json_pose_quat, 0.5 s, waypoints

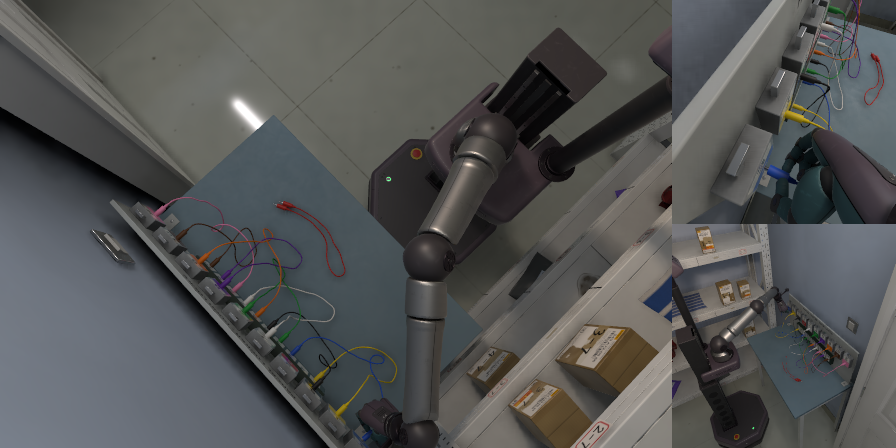R 716 317 200, 38 41 -83, 0 -90 -44, 1, tips 19 35 106, 18 56 108, 7 45 63, -10 43 56, -22 42 51. Base. Camera 570 37 1497, -10 -11 -99, -74 68 0
{"arm": {"position": [0.716, 0.317, 0.200], "rotation": [0.222, -0.955, 0.043, -0.191], "gripper": 0.001, "thumb": [0.019, 0.035, 0.106], "index": [0.018, 0.056, 0.108], "middle": [0.007, 0.045, 0.063], "ring": [-0.010, 0.043, 0.056], "little": [-0.022, 0.042, 0.051]}, "base": [0.000, 0.000, 0.000]}

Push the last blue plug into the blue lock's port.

{"arm": {"position": [0.729, 0.319, 0.201], "rotation": [0.221, -0.956, 0.043, -0.189], "gripper": 0.000, "thumb": [0.021, 0.054, 0.095], "index": [0.023, 0.038, 0.094], "middle": [0.007, 0.044, 0.063], "ring": [-0.010, 0.043, 0.055], "little": [-0.021, 0.041, 0.051]}}
